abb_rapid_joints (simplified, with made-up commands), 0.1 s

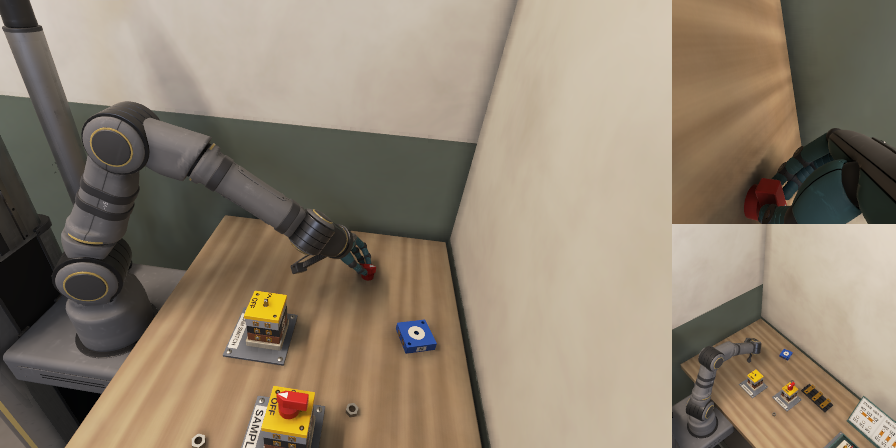R joints -21 17 -13 108 73 39 -148, 532 176 866, 58 4 -82, -2 100 3, 14, tips 12 26 104, 17 52 104, 3 53 104. Torso joints 414. Base. Camera 526 -449 1402, -8 82 -57, 99 13 6
MoveAbsJ [-20.9,17.2,-13.0,108.4,73.3,38.6,-147.7], v10, fine, tool0;
g_MoveTo 14.3;
Set_thumb [11.9,25.7,103.8];
Set_index [16.9,52.1,104.3];
Set_middle [3.0,53.2,104.5];
Set_torso [413.7];
Set_base [0.0,0.0,0.0];

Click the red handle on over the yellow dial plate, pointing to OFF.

MoveAbsJ [-22.0,25.4,-16.6,92.4,56.6,53.8,-122.0], v800, fine, tool0;
g_MoveTo 25.8;
Set_thumb [11.9,18.7,103.8];
Set_index [16.9,59.1,104.3];
Set_middle [3.0,60.2,104.5];
